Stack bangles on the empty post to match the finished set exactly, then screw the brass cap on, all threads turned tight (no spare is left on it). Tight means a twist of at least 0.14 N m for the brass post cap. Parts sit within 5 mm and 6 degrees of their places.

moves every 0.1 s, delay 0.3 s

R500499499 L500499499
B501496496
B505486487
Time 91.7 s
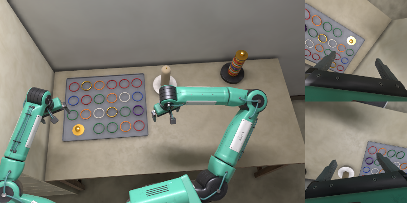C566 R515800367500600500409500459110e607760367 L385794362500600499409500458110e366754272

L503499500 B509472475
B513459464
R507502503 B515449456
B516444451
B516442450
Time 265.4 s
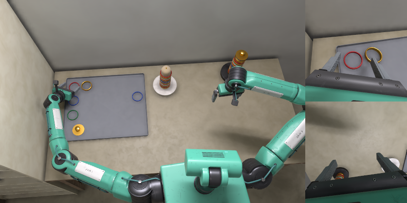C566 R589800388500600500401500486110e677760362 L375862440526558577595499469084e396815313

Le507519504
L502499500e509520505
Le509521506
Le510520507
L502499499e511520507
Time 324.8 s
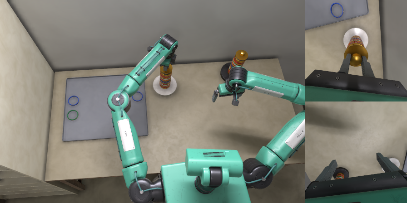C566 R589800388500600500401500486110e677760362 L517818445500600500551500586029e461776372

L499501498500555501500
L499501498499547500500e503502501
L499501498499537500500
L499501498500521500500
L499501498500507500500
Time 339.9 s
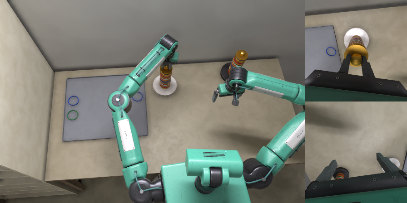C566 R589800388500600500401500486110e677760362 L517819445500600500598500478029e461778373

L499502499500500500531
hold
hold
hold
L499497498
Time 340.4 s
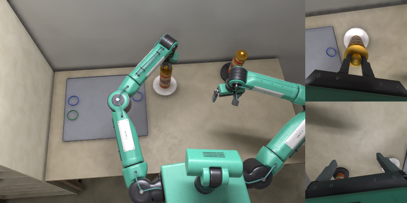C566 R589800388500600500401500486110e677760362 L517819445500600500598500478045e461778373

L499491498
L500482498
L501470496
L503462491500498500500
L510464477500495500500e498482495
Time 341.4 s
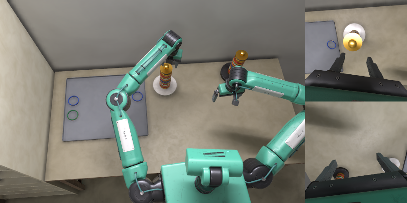C566 R589800388500600500401500486110e677760362 L524801431499600501599501489060e458768370

L513498467499492499500e496488495
L508499477499495500500
L504499489
hold
hold
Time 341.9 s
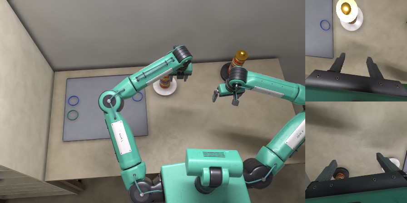C566 R589800388500600500401500486110e677760362 L532799412499600501600500504060e454762367

hold
hold
hold
hold
hold
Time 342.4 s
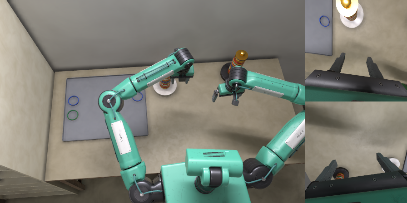C566 R589800389500600500401500486110e677760362 L532799411499600500600501505060e454762367

hold
hold
hold
hold
hold
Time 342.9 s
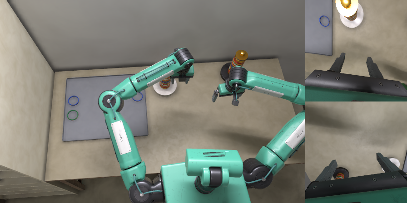C566 R589800389500600500401500486110e677760362 L532799411500600500600501505060e454762367

done
